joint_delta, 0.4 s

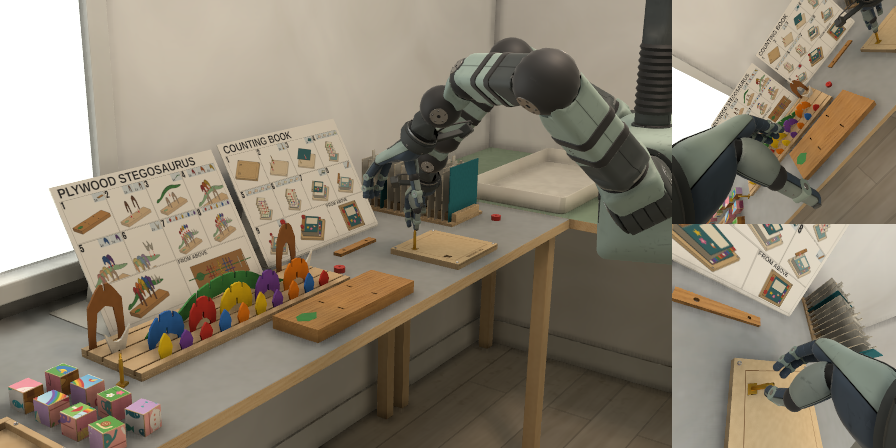R joints 128 -11 -13 100 14 -14 61, 538 -326 73, -2 4 -100, 44 -90 -5, 20, tips 12 23 104, 20 56 106, 5 56 105, -9 34 55. L joints 147 39 55 117 50 -10 -34, 482 132 265, 1 0 -100, -91 41 -1, 81, tips 13 10 103, 18 -89 104, 3 -89 105, -11 -90 102. Torso joints 649. Base. Camera 154 1653 694, 27 -92 -30, -96 -28 0

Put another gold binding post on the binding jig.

R529500501505500478486501t500501500i500500500m500500500r500500500 L500500500499500500500500
